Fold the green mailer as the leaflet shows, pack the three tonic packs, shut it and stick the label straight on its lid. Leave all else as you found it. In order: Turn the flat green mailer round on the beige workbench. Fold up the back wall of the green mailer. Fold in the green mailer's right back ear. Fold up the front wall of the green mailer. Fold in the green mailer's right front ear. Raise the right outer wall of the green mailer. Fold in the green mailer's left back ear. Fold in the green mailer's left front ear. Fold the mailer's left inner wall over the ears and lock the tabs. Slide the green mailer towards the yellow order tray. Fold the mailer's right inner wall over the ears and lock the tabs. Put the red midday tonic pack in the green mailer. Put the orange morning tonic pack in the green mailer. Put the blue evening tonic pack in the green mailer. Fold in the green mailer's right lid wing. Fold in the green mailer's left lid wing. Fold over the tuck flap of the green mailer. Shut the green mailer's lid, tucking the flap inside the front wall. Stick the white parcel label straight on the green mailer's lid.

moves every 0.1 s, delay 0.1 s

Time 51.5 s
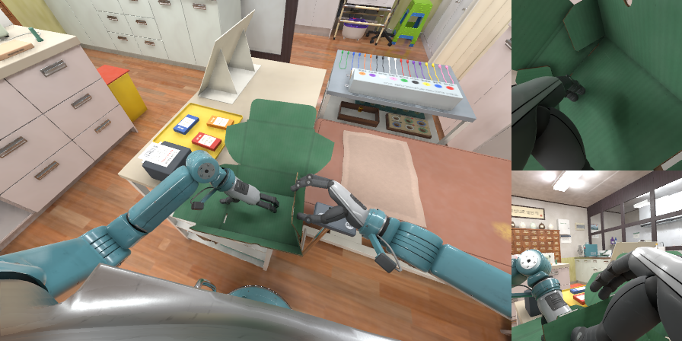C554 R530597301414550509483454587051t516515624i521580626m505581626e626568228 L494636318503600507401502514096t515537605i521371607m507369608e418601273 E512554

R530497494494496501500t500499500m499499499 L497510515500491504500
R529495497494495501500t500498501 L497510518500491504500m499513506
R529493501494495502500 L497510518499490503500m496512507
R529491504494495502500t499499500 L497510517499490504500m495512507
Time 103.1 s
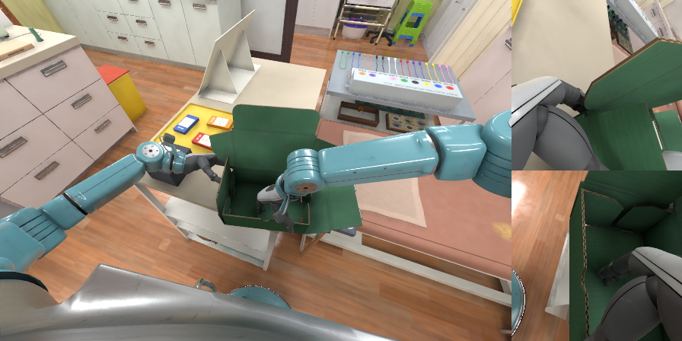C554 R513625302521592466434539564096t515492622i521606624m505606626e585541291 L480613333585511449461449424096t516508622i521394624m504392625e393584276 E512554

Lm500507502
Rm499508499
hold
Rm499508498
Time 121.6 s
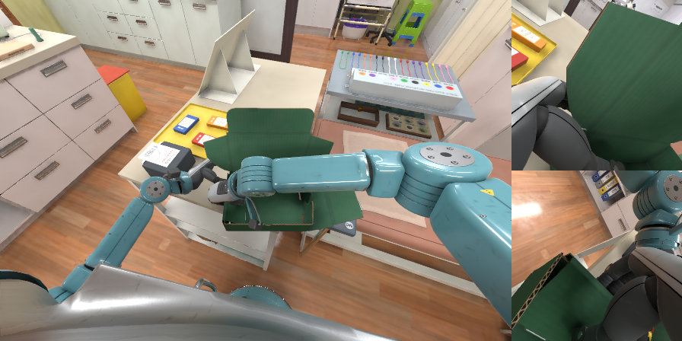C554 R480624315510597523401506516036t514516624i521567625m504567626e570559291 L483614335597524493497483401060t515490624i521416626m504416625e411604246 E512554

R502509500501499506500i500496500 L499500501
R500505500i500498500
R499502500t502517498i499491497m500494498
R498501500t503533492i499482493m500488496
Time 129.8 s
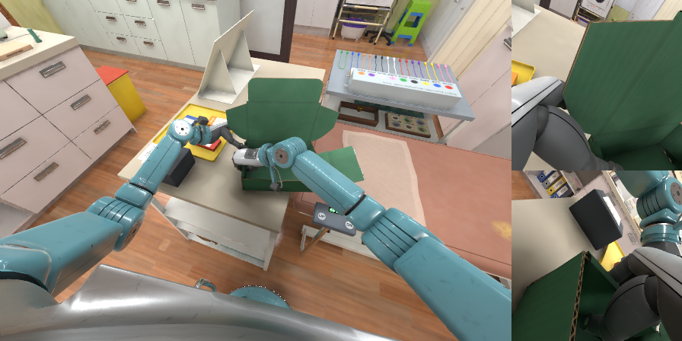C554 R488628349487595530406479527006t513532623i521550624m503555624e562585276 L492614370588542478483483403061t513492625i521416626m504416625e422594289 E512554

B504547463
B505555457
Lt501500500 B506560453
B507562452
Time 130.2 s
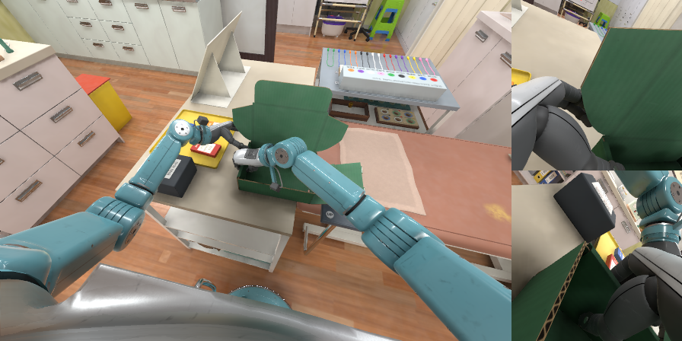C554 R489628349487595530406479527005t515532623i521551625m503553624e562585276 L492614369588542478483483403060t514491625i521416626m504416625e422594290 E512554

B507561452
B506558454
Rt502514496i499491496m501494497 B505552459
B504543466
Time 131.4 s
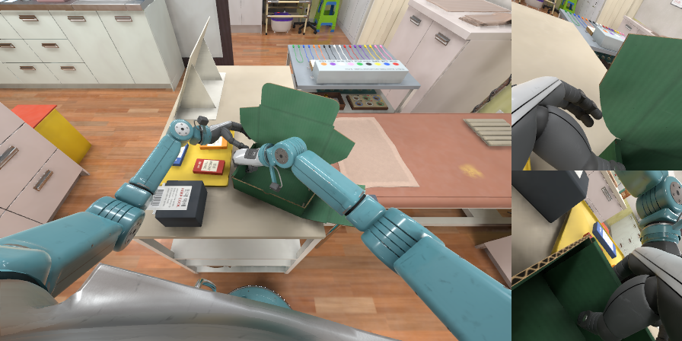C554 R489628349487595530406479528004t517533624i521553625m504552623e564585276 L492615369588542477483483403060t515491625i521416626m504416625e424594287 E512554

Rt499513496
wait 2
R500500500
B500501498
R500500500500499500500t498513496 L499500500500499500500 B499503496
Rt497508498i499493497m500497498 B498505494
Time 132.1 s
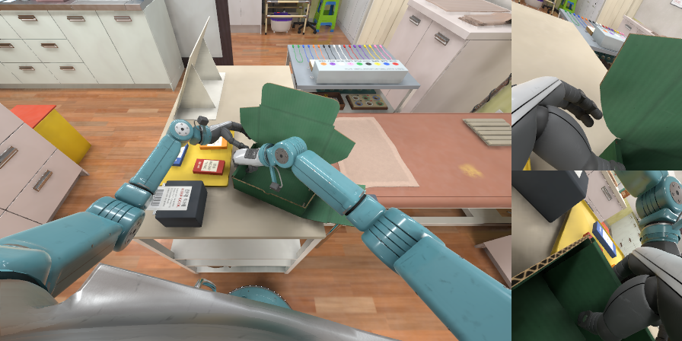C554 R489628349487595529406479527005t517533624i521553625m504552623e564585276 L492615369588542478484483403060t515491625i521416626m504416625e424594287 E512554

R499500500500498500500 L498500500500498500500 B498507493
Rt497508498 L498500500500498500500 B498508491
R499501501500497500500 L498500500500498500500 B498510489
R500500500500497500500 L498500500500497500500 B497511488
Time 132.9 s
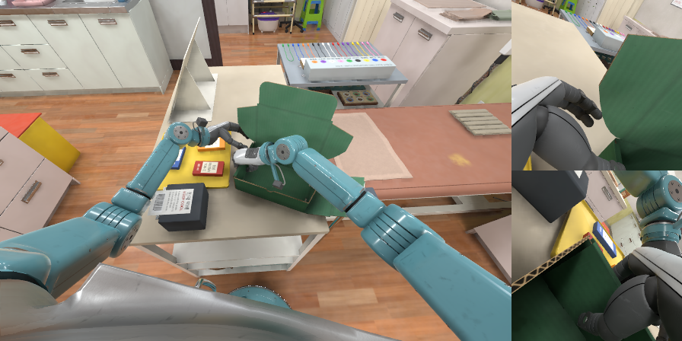C554 R488628349486595528404479521005t516532624i521553625m504552623e564583278 L490615370589542484491483402060t515491625i521416626m504416625e422596284 E512554

R499500500500496500500t497510497i500492497 L498500500500496500500 B496515483
R500500500500496500500t497508497i500493497 L498500499500496500500 B496515483
R500500501500496501500 L497500499500496500500 B496516483
R500500501500496501500t497510497i499492497 L497500500500497500500 B496516482
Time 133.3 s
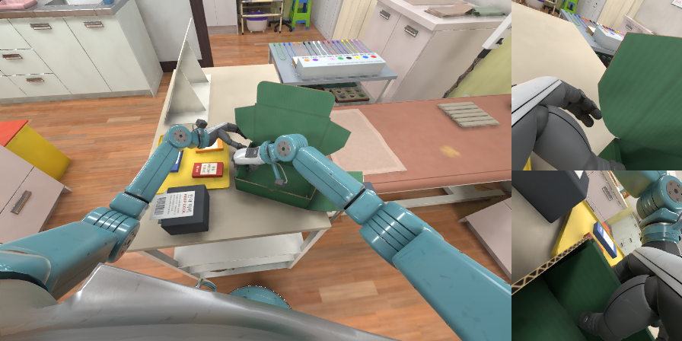C554 R488628349484595527403479515005t515532624i522553625m504552623e563582279 L489615370590542489496483401060t515491625i521416626m504416625e421597282 E512554

R500500500500497500500t497512497i499491497m501496498 L497500500500497500500 B496515482
R500500500500497500500t497514496i499490496m501495498 L497500500500496500500 B496515483
R500500499501496500500 L497500499500496500500 B496514484
R499501500500496500500t497515495i498488495m500493497 L497500499500497500500 B497514485
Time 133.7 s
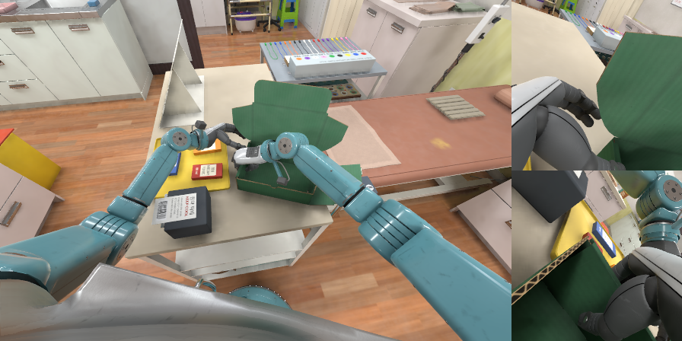C554 R488628349482595527403479510005t515533624i522553625m505553624e562582279 L488615370591542494501483401060t515491625i521416626m504416625e421598280 E512554

R500501500500497500500 L498500500500497500500 B497513486
R500500500500497500500 L498501500500497500500 B497512487
R500500500t498513496i500490496m501494497 L498500499500498500500 B497510488
R500500500500498500500t498511496m501495497 L499500499500498500500 B498509490
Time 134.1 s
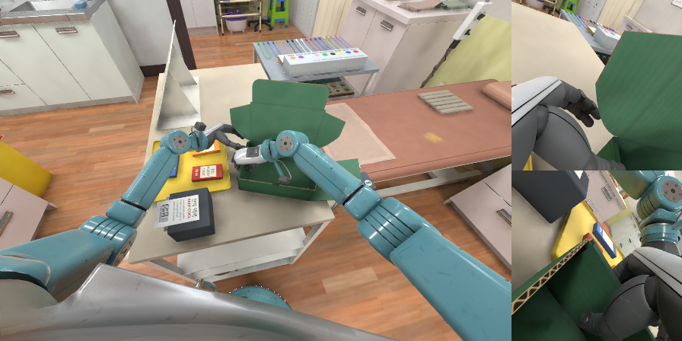C554 R488628349481595526402479506005t514533624i520552625m504552624e561581280 L487615370591542498505483402060t515491625i521416626m504416625e420599278 E512554

R500500500500498500500t497509497i500492497 L499500500500498500500 B498507491
R500501501500498500500t497510497 B498506493
Rt497513496i499491496 B499505495
Rt498515496i499490496m500494497 L499500500500499500500 B500503497
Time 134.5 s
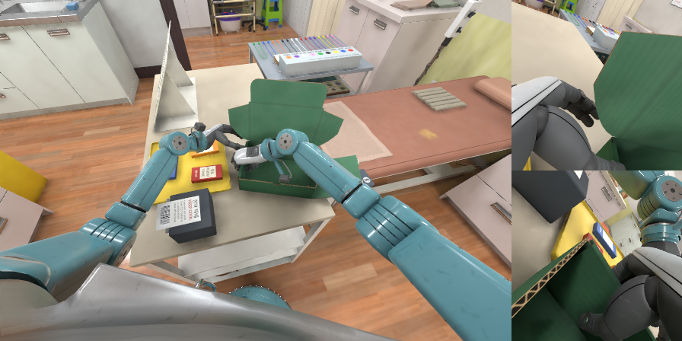C554 R488628349481595526402479504005t514532624i521552625m505552624e560580281 L486614370591542499507483402060t515491625i521416626m504416625e420599278 E512554

Rt498516495i499489496 L499501500
hold
Rt498515495
hold
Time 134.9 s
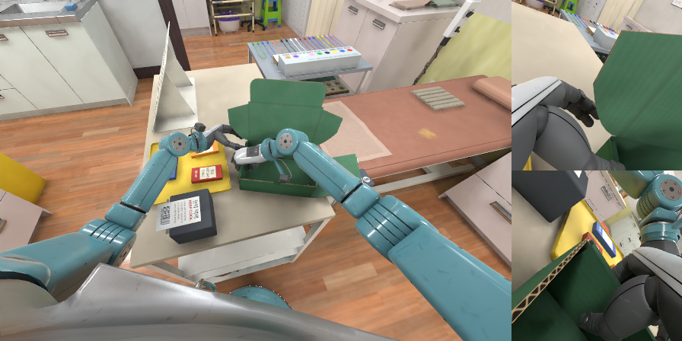C554 R488628349481595526402479504005t515533624i522552626m504552624e560580280 L486615369591542500508483402060t515491625i521416626m504416625e420599277 E512554

hold
R500500500 Le495498502
Le485492505
Le478488508
Le477485509
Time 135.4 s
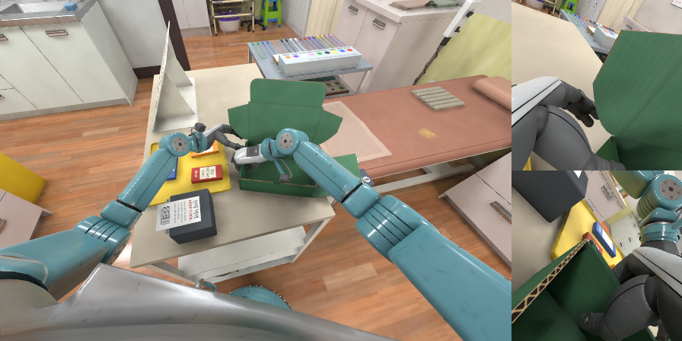C554 R488628349481595526402479504005t514532624i522552626m504552624e561580280 L486615369591542500508483402060t515491625i521416626m504416625e415597279 E512554

L500500500e478484510
Le480483510
hold
hold
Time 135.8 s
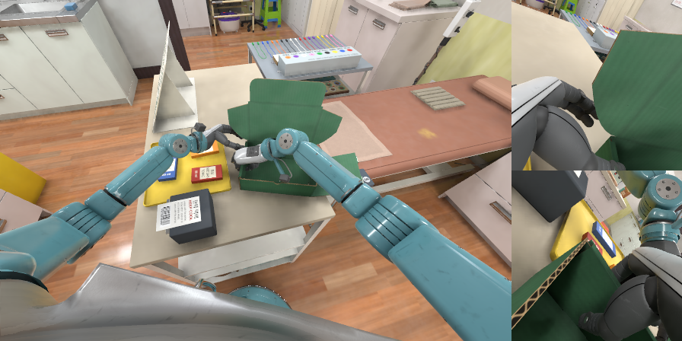C554 R488628349481595526402479504005t514532624i522552626m504552624e561580280 L486615370591542500508483402060t515491625i521416626m504416625e408591282 E512554

hold
L509502498500504494500
L516503496500506488500
L514505497500505488500e512505502
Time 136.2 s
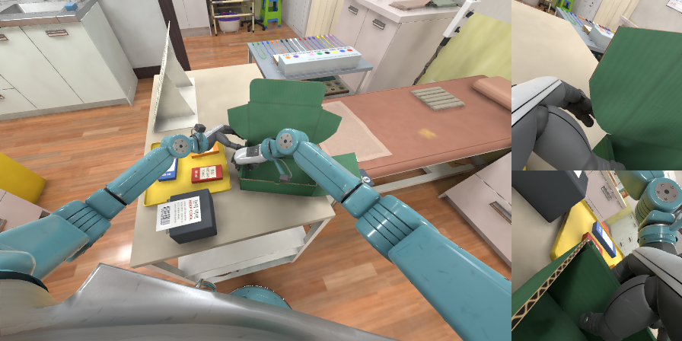C554 R488628349481595525402479504005t514532624i522552626m504552624e560580280 L490615368594534496502483401060t515491625i521416626m504416625e410592283 E512554

L508507499500503492500
L504508500
L502509499500501499500
L500507499
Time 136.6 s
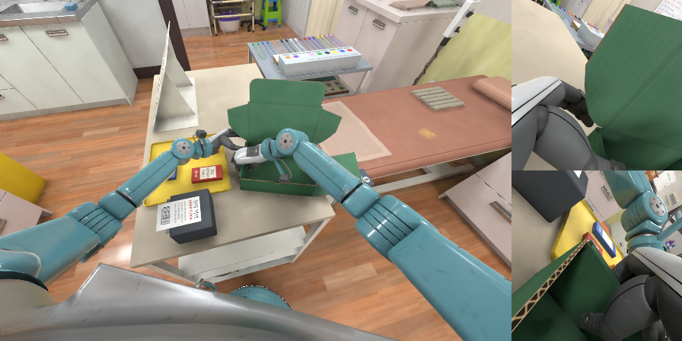C554 R488628349481595526402479504005t514532624i522552626m504552624e560580280 L492617368596527493498483401061t518492625i521416626m504416625e414594283 E512554

Lt497499500
Lt494499499
Lt493498499
Rt499512497i499492497m500495498 Lt492498499
Rt500504499i499497499m500498499 L500505499t491498500
R500496500t500499500i500501500m500501500e505497503 L500507499t491498500
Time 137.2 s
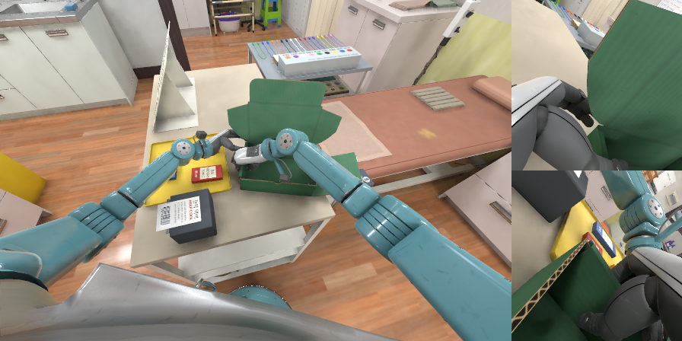C554 R488628349481595526402479504005t514532624i522552626m504553624e560580281 L492618368596527493497483402061t519491624i521416626m504416625e414594283 E512554

R500477498t500499500i500501500e515491507 Lt490498500
R500457496t500499500i500502500m500502500e521487508 L500506499t488497499
R503452495499502501500t500498500i500502500m500502500e521487506 L500506499501500501500t487497499
R508459497497505502500t500495500i500507500m500508500 Lt486496499
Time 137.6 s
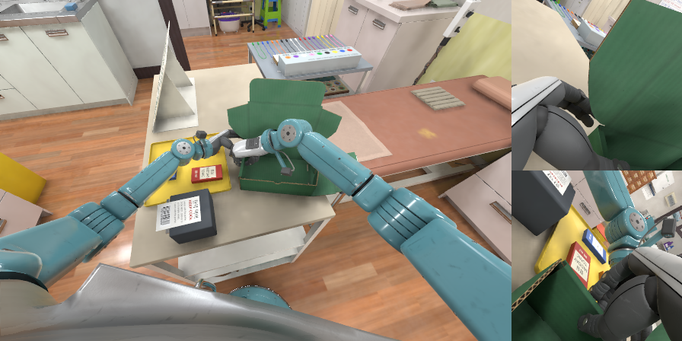C554 R488613348481595526402479505010t514530624i522555626m504555624e568576283 L492618369596527493498482402062t520492624i521416626m504416625e414594283 E512554

R517472500495509504500t500490500i500517499m500514501 Lt485496499
R524485503493513506500t501486500i500520500m500517501
R528493505492516507500t501483500i500521500m500518501 Lt484495499
R529494505492516507500t501482500i499518500m500519500 Lt483494499
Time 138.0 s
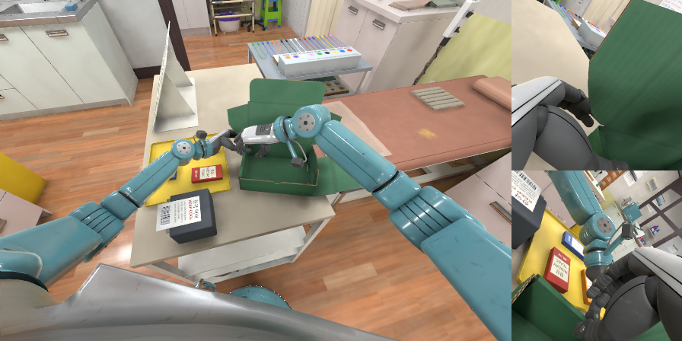C554 R497605348478595521407473524042t515516625i522574626m504572625e577576281 L492618369596527493498482402062t519493624i521416626m504416625e414594283 E512554

R530495504492516507500t500481500i499518500m500520500
R530497502491516507500t500481500i499518500m500520500e519510484 Lt483493498
R530499500491516507500t500483499i500516500m500519500 L500507498t483493498
R530502499492516507500t500489498i500511499m500515500 Lt482493498
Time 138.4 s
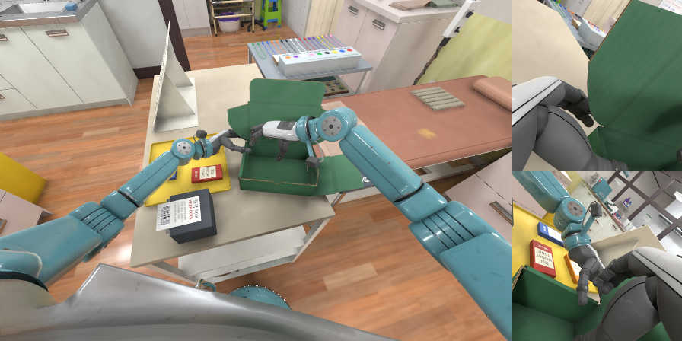C554 R511603348471595514421468552094t515491624i521600626m504600626e585579275 L492617369596527493498482402061t517492624i521416626m504416625e414594284 E512554

R530502499492517507500i500508498
R530502498492517507500 Lt483493498
R530502498492516507500 Lt483493498
R531502498492516507500 Lt482493498
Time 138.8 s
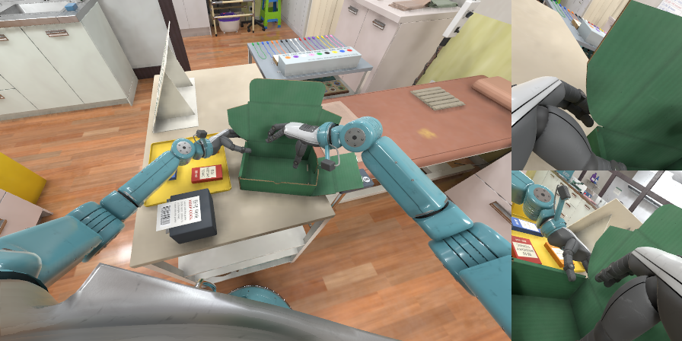C554 R522604347465593512437467570096t515488623i521601626m504606626e593583267 L492617369596527493498482402061t516492625i521416626m504416625e414594284 E512554

R531502499492516507500
R530502498492516507500 Lt482492497
R530502498491516507500
R530502498491516507500
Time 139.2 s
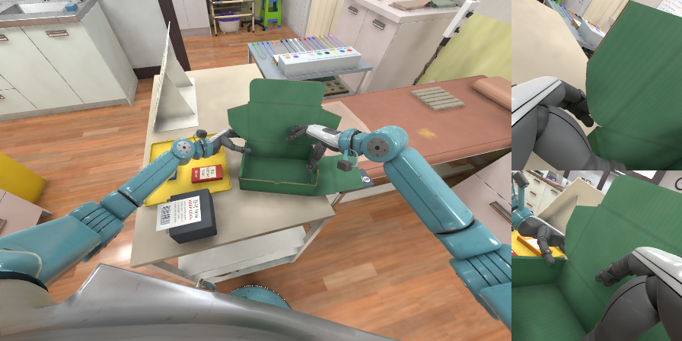C554 R535604346458590510459472587096t515488623i521601626m504606626e599585259 L492617369596526493498482402060t516491624i521416626m504416625e414594284 E512554

R530502498492516507500
R530503498492516507500
R529505498492516507500
R528508498492516507500
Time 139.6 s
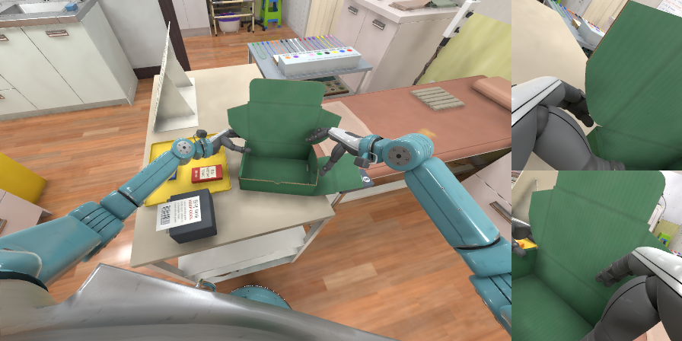C554 R547605345451586510484479596096t515488623i521601626m504606626e604586252 L492617369596526493498482402060t516491624i521416626m504416625e414594284 E512554

R527513497491516506500
R525516497492516506500 Lt482493498
R521520497493514506500
R514523498494512505500
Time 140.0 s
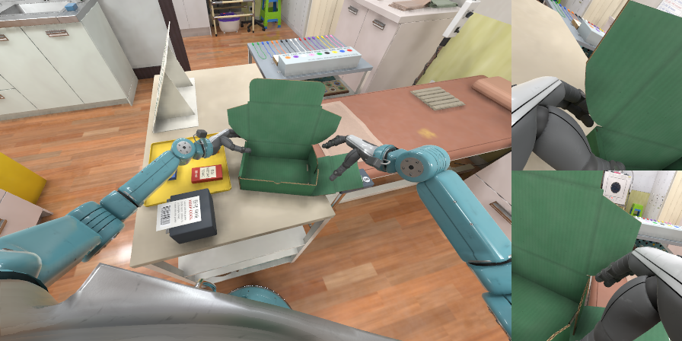C554 R559612343445582512510492599096t515488623i521601626m504606626e606588246 L492617369596526493498482402060t515491625i521416626m504416625e414594284 E512554

R502527500496507503500
R490529502 Lt482493497
R480522503
R473512504
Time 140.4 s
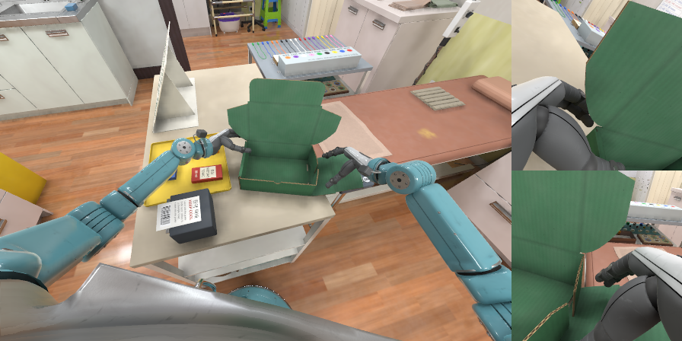C554 R555621343444582512514494599096t515488623i521601626m504606626e601592244 L492617369596526493498482402060t515491624i521416626m504416625e414593284 E512554

R470505505
R469504504
R470503504i501505498
R469503504t504501501i501506498
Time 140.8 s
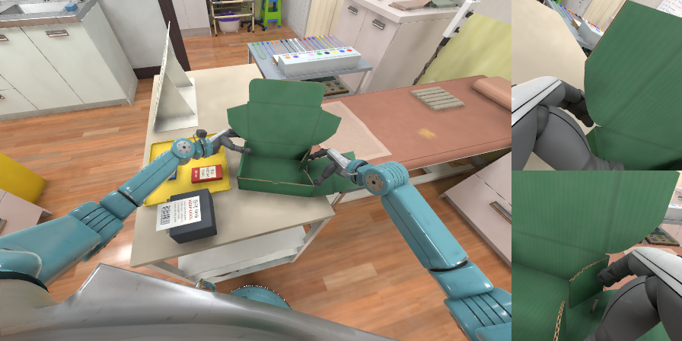C554 R543623344444582513514494599096t512487622i520601626m504606626e593596247 L492617369596527493498482402059t514490624i521416626m504416625e414593284 E512554

R469502504i502507498
R472501504t505500500i501508497
R483501503i500503499m501502499 Lt484494498
R494501502i500499500
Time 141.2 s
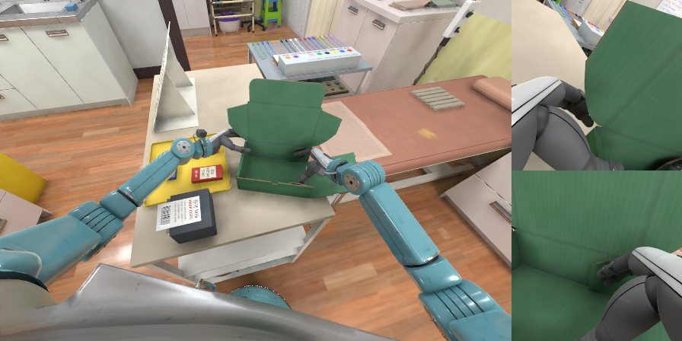C554 R533623345444582513514494599096t517489623i521608623m504605626e587598250 L492617369596527493498482402060t514490624i521416626m504416625e414593284 E512554

Rt501498500
hold
hold
hold
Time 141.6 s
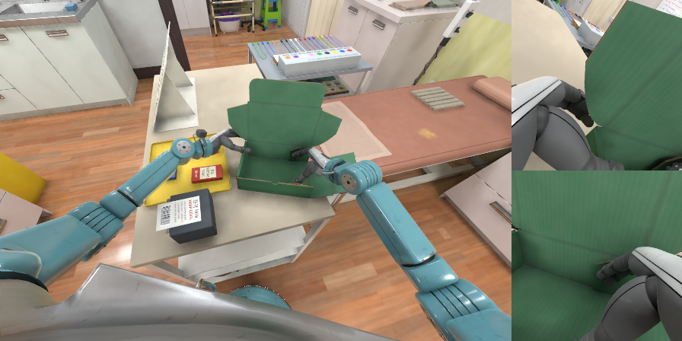C554 R533623345444582513514494599096t517488623i521606624m504606625e586598250 L492617369596527493498482402059t514490624i521416626m504416625e414593284 E512554

R500501502t499498499 Lt484495497
Rm500502500 Lt485495497
R500501502
Rt499499499 Lt485495498
Rt498499499
Lt485496499
Rt501499499 Lt486496499
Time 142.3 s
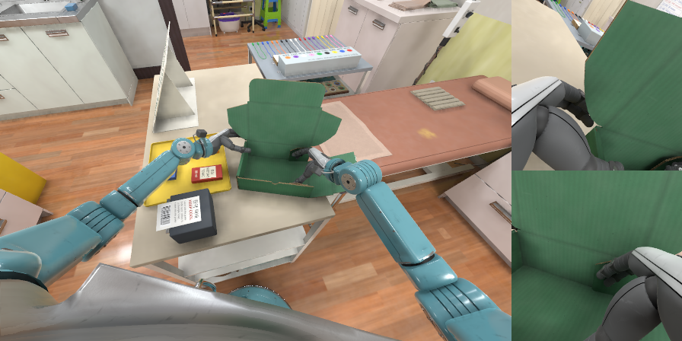C554 R533623346444582513514494599096t515488622i522606624m504606626e586598250 L492617369596527493498482402060t514491624i521416626m504416625e414593284 E512554

Rt502500500
Rt502502500
Rt501504501
Rt499505501 Lt487496498
Rt499504501m499502499
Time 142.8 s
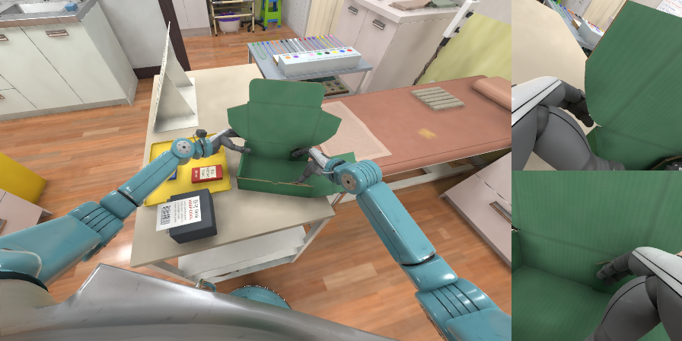C554 R533624346444582513514494599096t517491622i521606624m504606626e586598250 L492617369596527493498482402060t515491625i521416626m504416625e414593284 E512554

Rt499504501
Rt499502500
Rt499500500 L500509498
hold
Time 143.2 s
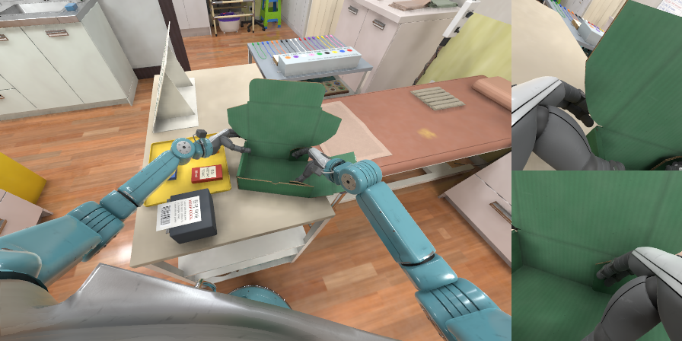C554 R532624346444582513514494599096t516495623i522606624m504606625e586598250 L492617369596527493498482402060t515491624i521416626m504416625e414593284 E512554

Rt500498500 Lt487496499
hold
hold
Lt487496498
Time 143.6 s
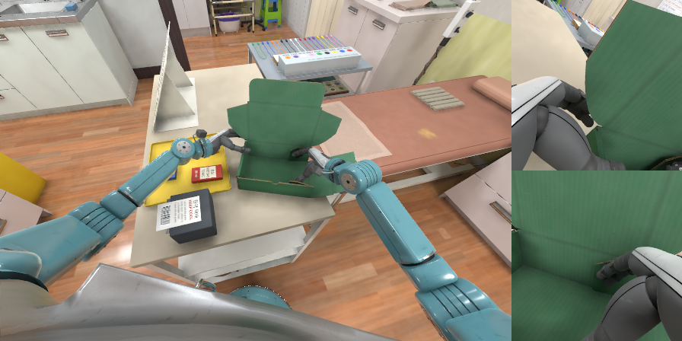C554 R533624346444582513514494599096t515494624i522606624m504606625e586598250 L492617369596527493498482402060t515491625i521416626m504416625e414593284 E512554

Rt501499500m500503500
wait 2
Lt487497499
Rt501499499
Rm500501499
hold
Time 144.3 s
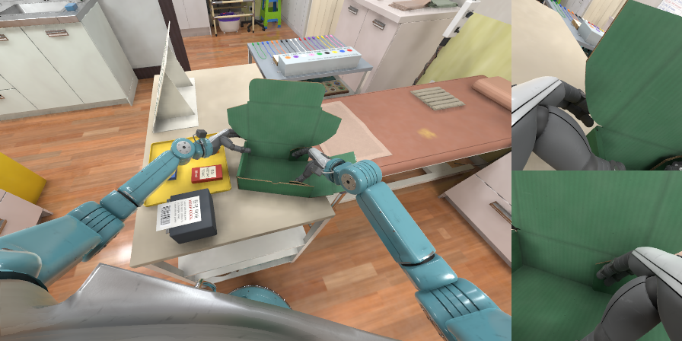C554 R533624346444582513514494599096t516494623i522606624m504607625e586598250 L492617369596527493498482402060t516491624i521416626m504416625e414593284 E512554

hold
R500501501 Lt488496499
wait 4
Rm499501500 Lt487496498
hold
hold
Rt500499500
hold
hold
R515498499t499503502i500495501m500499500
R531495497t499513502i500488501m500493500
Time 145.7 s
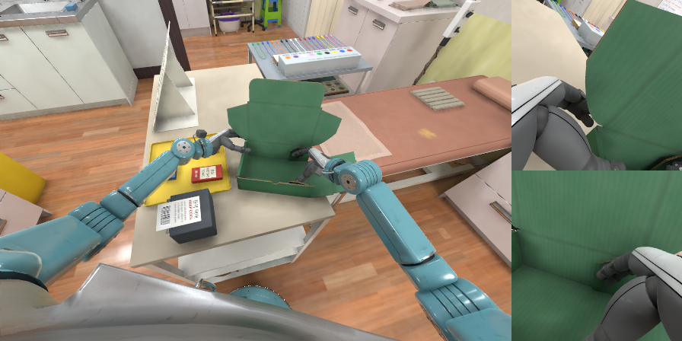C554 R535623345444582513514494599096t516494623i521605624m504606625e588598249 L492617369596527493498482402060t516491624i521416626m504416625e414593284 E512554

R539492495t499516501i500484501m500488500 Lt487497499
R538490495501500501500t499511500i500486501m500488500
R537484496503498502500t500508499i500487500m500488500
R538477498505496503500t500508500i500487500m500488500
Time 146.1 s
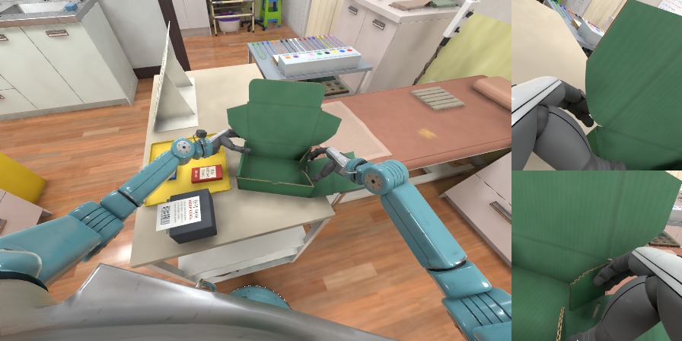C554 R549620343443581514514493599068t515509625i521589625m504594625e599593245 L492617369596527493498482402060t516491624i521416626m504416625e414593284 E512554

R539470499506495503500t500509500i500488500m500488500
R539469498507494504500t500503500i500495500m500488500
R539473496508494505500t500502500i500497500m500494500
R541481494508494505500t500502500m500495500
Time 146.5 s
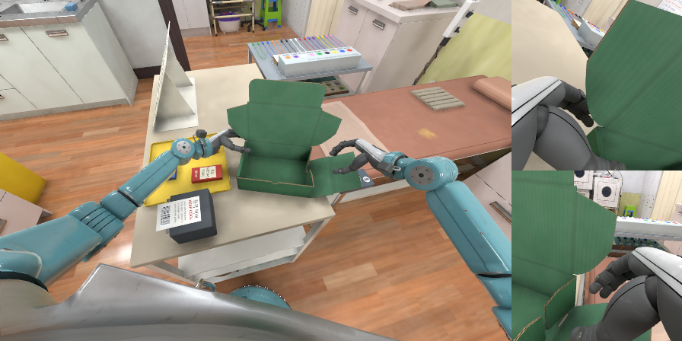C554 R567606342437576517506482598047t515516624i521576625m504579625e611585240 L492617369596527493498482402060t516491624i521416626m504416625e414593284 E512554

R543495489508494505500t500502500i500497500m500499500
R543509485508494505500t500509499i499492499m500497499
R535524485507495508500t500501500i500499500m500499500
R524532488507496511500t500507499i500497500m500496500
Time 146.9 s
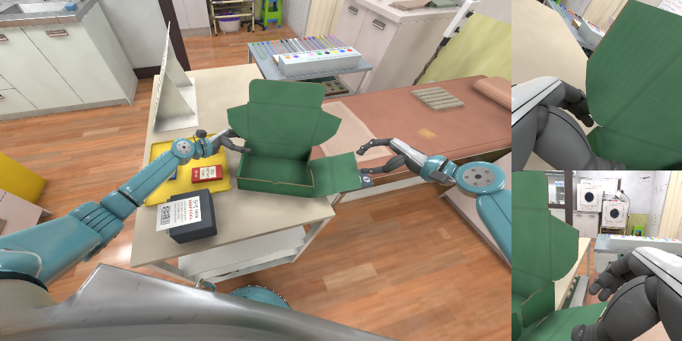C554 R583606337431570520500473596039t515520624i521571625m504577625e613585233 L492617369596527493498482402060t516491624i521416626m504416625e414594284 E512554

R511538491507497513500t500497500i500504500m500499500
R500538494506497515500i500503500m500499500 Lt486496499
R487531498505497515500
R477517503505497511500
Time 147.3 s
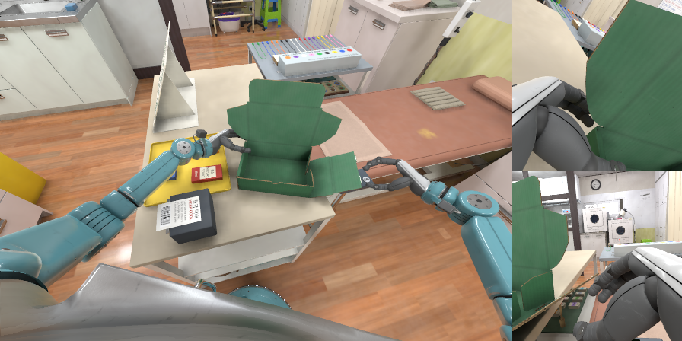C554 R586620334417552522503464593040t515520624i521574625m504575625e602594237 L492617369596527493498482402060t516491625i521416626m504416625e414593284 E512554

R471497503507496502500
R469479502509494494500
R469471503509493490500
R469470506509493490500
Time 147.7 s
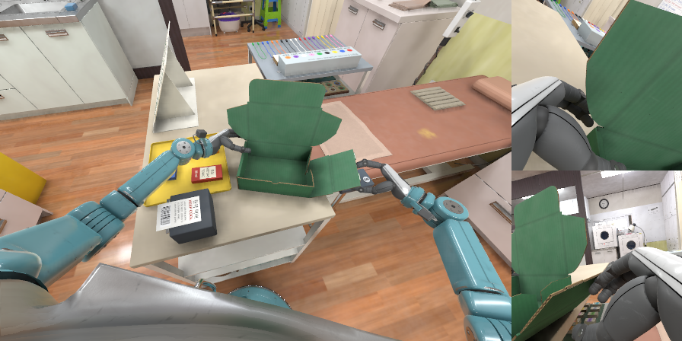C554 R574617334415548522496454589041t515519624i521575625m504575625e598596236 L492617369596527493498482402060t516491625i521416626m504416625e414593284 E512554

R467474507510493490500e503497505
R464479507510493490500
R464487506509493490500 Lt487495498
R467495504508493491500
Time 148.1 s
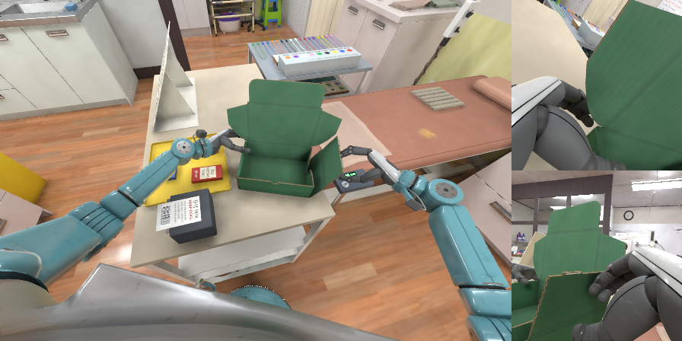C554 R559607337421558521480444580041t515519624i521575625m504575625e598596239 L492617369596527493498482402060t516491625i521416626m504416625e414593284 E512554

R476499504508492490500
R484501504508490488500
R489501505508489487500
R491502504508489487500
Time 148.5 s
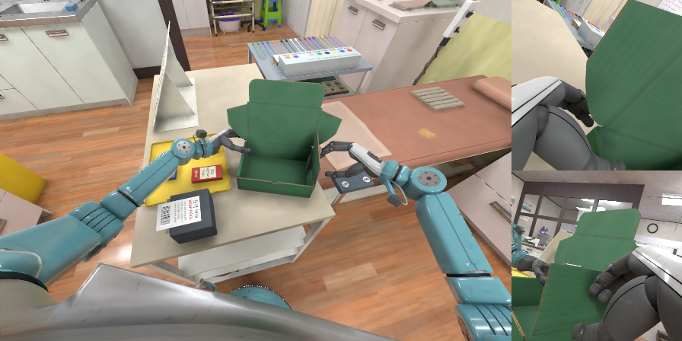C554 R550607338429568519461439569041t515519624i521575625m504575625e597594245 L492617369596527493498482402060t516491624i521416626m504416625e414593284 E512554

R492503504508489486500
R492504505508488486500
R492504505508488486500i500500501 Lt486496498
R492505505508489486500
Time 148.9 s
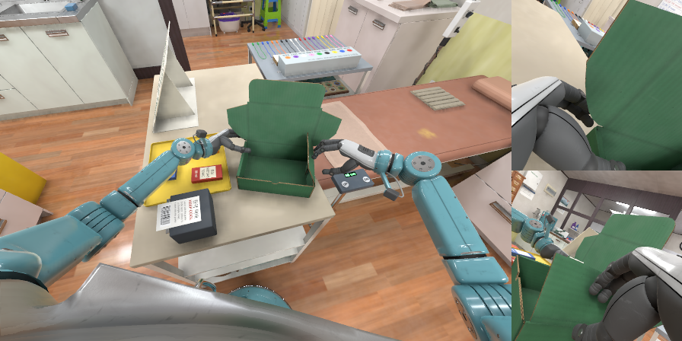C554 R547608340442580517436442551042t515519624i521575625m504575625e597591252 L492617369596527493498482402060t516491624i521416626m504416625e414594284 E512554

R493506505508489486500 Lt486497498
R494506505508489486500
R494506505507489486500
R494508504507489486500 Lt486497499
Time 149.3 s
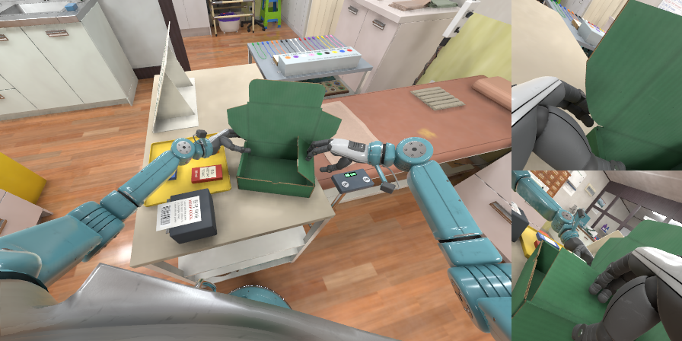C554 R545610341454587519420450535042t515518624i521576626m504575625e597587258 L492617369596527493498482402060t516491624i521416626m504416625e414593284 E512554

R494510504505490484500i501498499
R493512503503493483500
R494514503501495482500
R495517502499496481500i500497499
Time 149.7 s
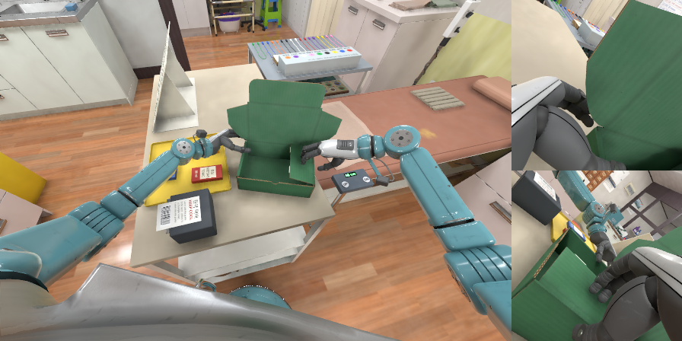C554 R543614342473594520407469521042t515518624i521576625m504575625e596584264 L492617369596527493498482402060t516491624i521416626m504416625e414593284 E512554

R496518502498497480500i500497500
R497517502498498481500
R499512502499499488500
R500506501
